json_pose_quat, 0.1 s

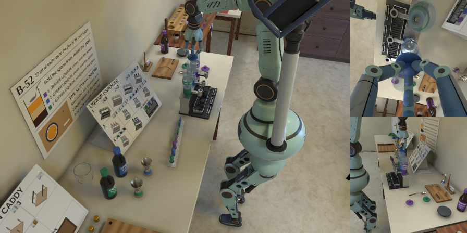R 381 -136 307, -1 0 -100, 96 -27 -1, 13, tips 0 -14 146, 13 7 146, -13 8 146. Base. Camera 112 1165 1094, 20 -71 -68, -96 -27 0
{"arm": {"position": [0.381, -0.136, 0.307], "rotation": [0.003, -0.798, -0.603, 0.002], "gripper": 0.013, "thumb": [0.000, -0.014, 0.146], "index": [0.013, 0.007, 0.146], "middle": [-0.013, 0.008, 0.146]}, "base": [0.000, 0.000, 0.000]}

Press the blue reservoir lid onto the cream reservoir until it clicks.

{"arm": {"position": [0.382, -0.134, 0.306], "rotation": [0.004, -0.794, -0.608, -0.003], "gripper": 0.014, "thumb": [0.000, 0.008, 0.132], "index": [-0.017, -0.010, 0.122], "middle": [0.016, -0.008, 0.124]}}
